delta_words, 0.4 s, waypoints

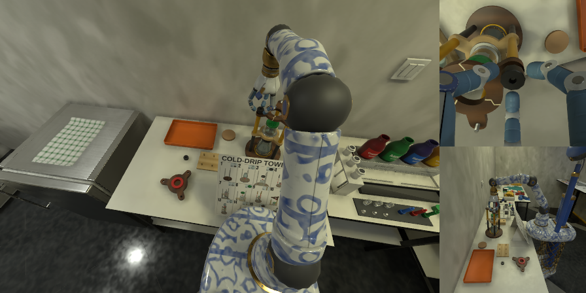R 170 448 536, -1 100 0, -52 -1 86, 36, tips 0 -26 146, 22 13 147, -23 13 147. Base. Head 8 53. Camera 774, 0 80 60, 100 0 0

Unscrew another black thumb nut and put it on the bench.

R right 0 cw 52 open 1t500500500i500500499m500500500 B500500500
